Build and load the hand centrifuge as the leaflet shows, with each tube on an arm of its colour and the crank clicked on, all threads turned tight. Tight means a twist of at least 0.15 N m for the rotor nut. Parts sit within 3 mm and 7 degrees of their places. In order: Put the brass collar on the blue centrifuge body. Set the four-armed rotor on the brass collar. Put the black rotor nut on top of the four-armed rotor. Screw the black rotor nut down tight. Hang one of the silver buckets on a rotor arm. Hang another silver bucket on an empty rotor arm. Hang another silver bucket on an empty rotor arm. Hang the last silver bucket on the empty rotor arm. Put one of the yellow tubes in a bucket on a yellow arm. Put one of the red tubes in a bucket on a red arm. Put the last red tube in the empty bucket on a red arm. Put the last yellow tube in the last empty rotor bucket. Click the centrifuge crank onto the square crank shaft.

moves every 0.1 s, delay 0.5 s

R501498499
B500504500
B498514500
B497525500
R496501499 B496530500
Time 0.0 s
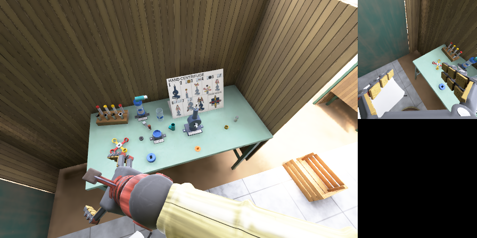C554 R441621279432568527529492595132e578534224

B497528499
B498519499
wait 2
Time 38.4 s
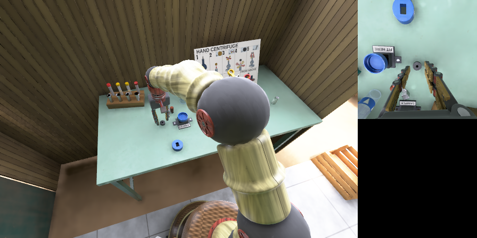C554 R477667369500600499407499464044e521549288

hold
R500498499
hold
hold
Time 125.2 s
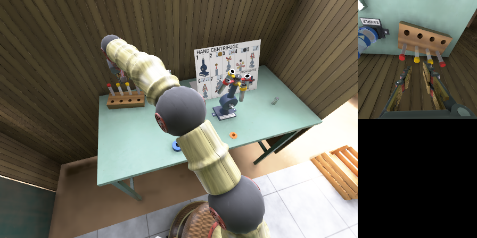C554 R426636417481587545408500462034e502565300

R500512501
R500517502500499501500
R500514502
R500511502
R500508501500500500481
R500505500
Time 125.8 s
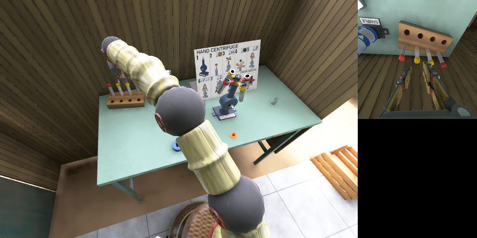C554 R426638417481587546408500462034e501565301

R500502500
hold
hold
hold
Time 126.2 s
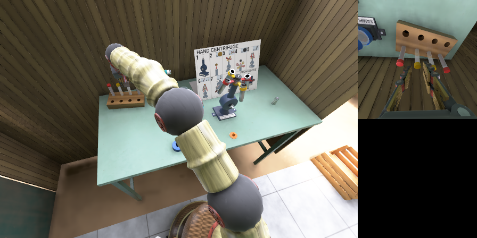C554 R426645419480587545408499461034e501567302

R501498498
hold
R501498498500500500495
hold
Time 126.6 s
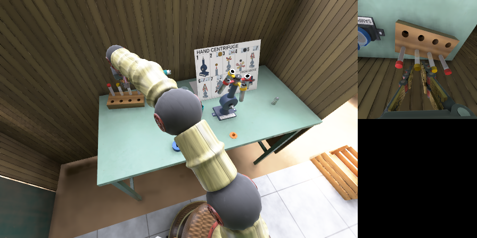C554 R426647419480587545408499461020e500569303

hold
R501486499
R501475499
R501466498
R502466498
R502463498501501500500
R504462498501502501500
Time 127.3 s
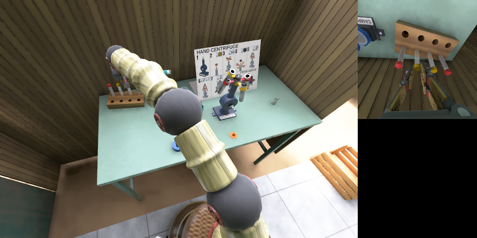C554 R426647419480587545408499461019e500569303

R510456496502503501500
R518450495502504501500
R527450493502505501500
R533454492502505501500
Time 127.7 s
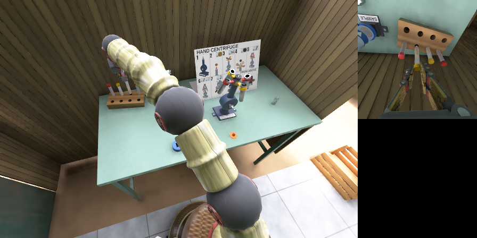C554 R426635419480587545408499461019e501566302

R538460491503505501500
R542464490503505501500
R544467489502505501500
R546469488502506501500
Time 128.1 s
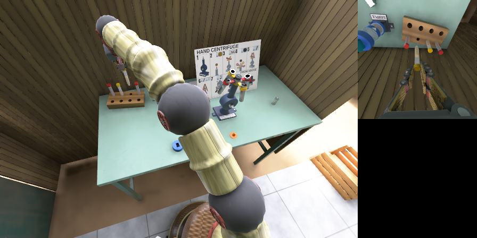C554 R430617418481586548406499465019e504561299

R548473488502506500500
R549474488502505500500
R550477488502505501500
R551479488503505501500
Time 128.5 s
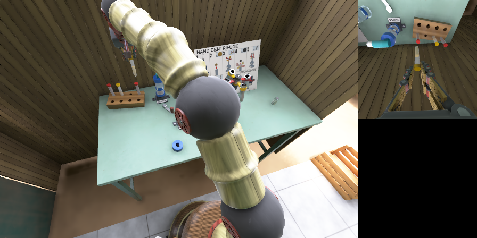C554 R445600415483583553404498472019e514549290

R551481488503505501500
R552482488503505501500
R553484488502505501500
R553486488502505501500
